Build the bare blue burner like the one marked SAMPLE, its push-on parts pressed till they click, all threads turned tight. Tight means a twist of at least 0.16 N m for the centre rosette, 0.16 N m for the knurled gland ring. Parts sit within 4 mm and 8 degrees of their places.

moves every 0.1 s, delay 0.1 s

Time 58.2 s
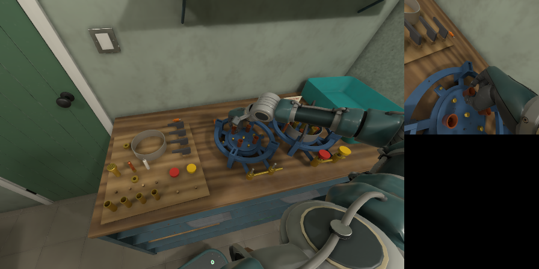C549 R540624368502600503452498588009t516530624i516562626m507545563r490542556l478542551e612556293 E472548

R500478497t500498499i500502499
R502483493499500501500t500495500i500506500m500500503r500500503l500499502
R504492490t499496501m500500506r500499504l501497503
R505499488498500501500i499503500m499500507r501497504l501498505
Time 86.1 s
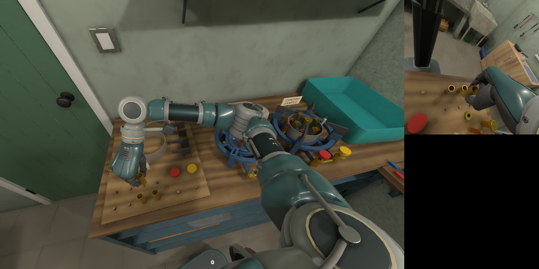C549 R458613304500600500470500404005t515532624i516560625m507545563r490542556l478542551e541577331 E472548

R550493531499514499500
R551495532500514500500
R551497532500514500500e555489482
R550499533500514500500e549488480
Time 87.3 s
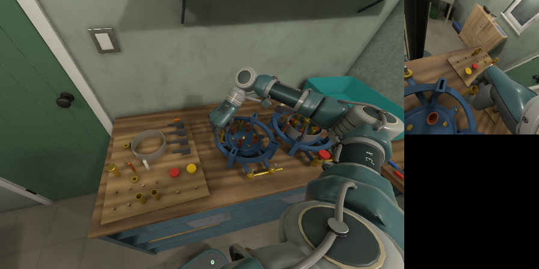C549 R524613349499600499419498441005t515532624i516560625m507545563r490543556l478542551e598565309 E472548

R528514517500508500500
R517513510501505499500
R508508504501502499500
hold
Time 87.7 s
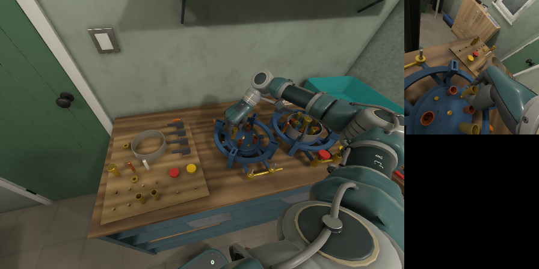C549 R537619357498600498413498451005t515532624i516560625m507545563r490543556l478542551e601565306 E472548

hold
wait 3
R499499499
hold
hold
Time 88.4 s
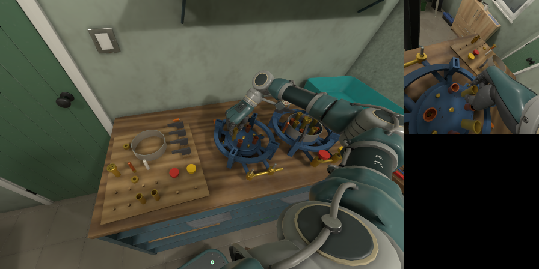C549 R538620358499600499413498452005t515532624i516560625m507545563r490543556l478542551e601565306 E472548

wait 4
R499500499
R499502499
R499504499
R499505498
R499505498
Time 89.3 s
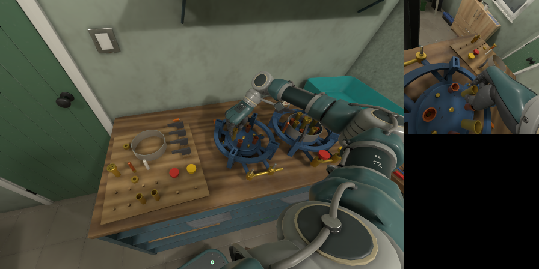C549 R538621358499600499412498452005t515532624i516560625m507545563r490543556l478542551e601565306 E472548

R500505498
R500506499
R500508499
R500510499
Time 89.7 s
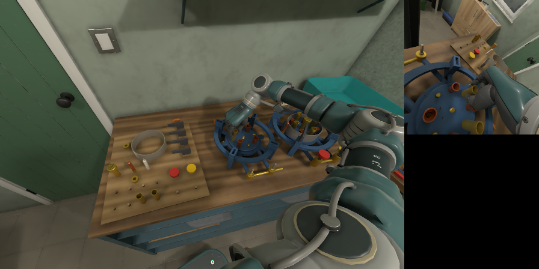C549 R538622358499600499413498452005t515532624i516560625m507545563r490543556l478542551e601566306 E472548

R500508499
R500508498
hold
hold
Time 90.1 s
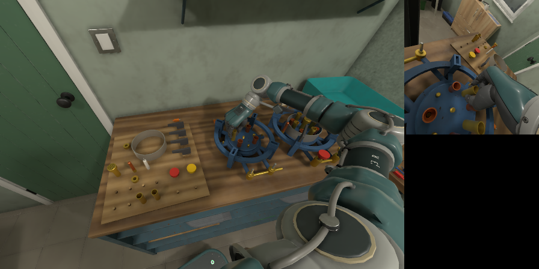C548 R538624359498600499413498452005t515532624i516560625m507545563r490543556l478542551e601566307 E472548

R501504498t504524491i505475489
R501501498t501508498i501491498
R500497498t500499500i500501500
R500492498t500499500
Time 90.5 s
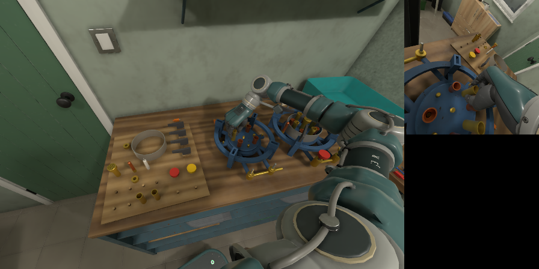C549 R538623358499600499413498451006t515532624i515560626m507545563r490543556l478542551e601566307 E472548

R500486498t500498499i500501499
R500481498t500498500i500501500
R500479498t500495500i499505500m500500502r500499501l500499501
R500479499i499506500r500497503l500500503
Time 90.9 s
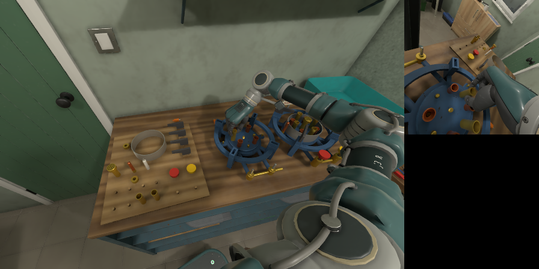C549 R538618358499600499413498452010t515529624i515563626m507545563r490543556l478542551e601565306 E472548

R504485501t500497500i500504499m500499507r500498506l500499504
R508493504500500499500m500499504l501498506e500494501
R511499505m499499507e500497500
R510502504501500499500m499500505r500500502l500499502
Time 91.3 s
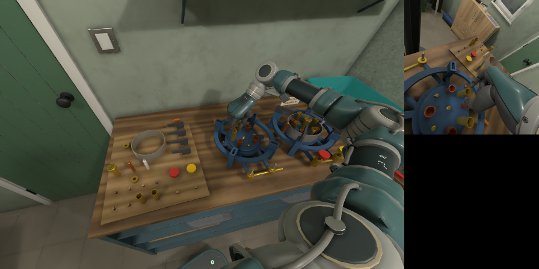C549 R540612359499600499413499452016t515525624i515568625m507544568r490540561l478541555e602563306 E472548

R506506501t500500501m499500505r500500502l500500502
R501507499m500500502
R499512499m500500501r500500502
R500517499m500500501r500500502l501499501
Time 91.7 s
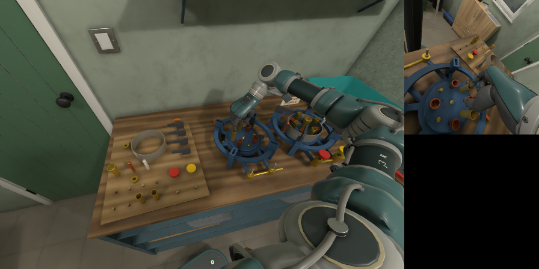C549 R543614361500600500412500452016t515525625i515568625m506543573r490540564l478540559e602563306 E472548

R501522499i499503502
R501525500i498508504
R502525501i498511505
Ri497515506
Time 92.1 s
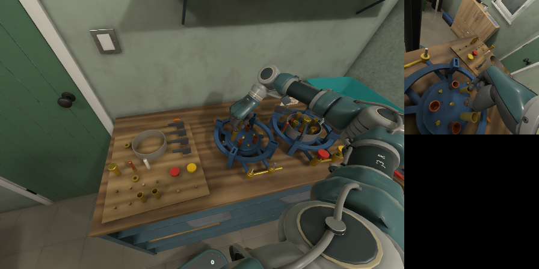C548 R542615362498600500413498452011t515525625i517558621m506543574r490540566l479539560e602564308 E472548

R503518503i497518506
R503512503i496520506
R502503502i496521505
R499491500i498513502
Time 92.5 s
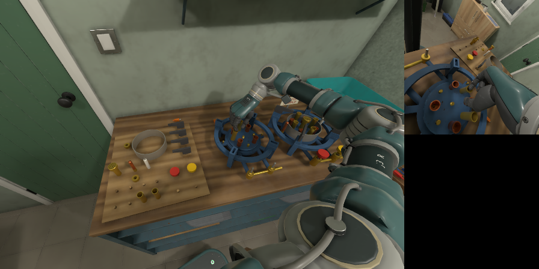C548 R543615362499600499413498452015t515525625i515566626m506543574r490540566l479539560e602564308 E472548

R497488497
Ri500501499
Ri501492498
Ri501491498
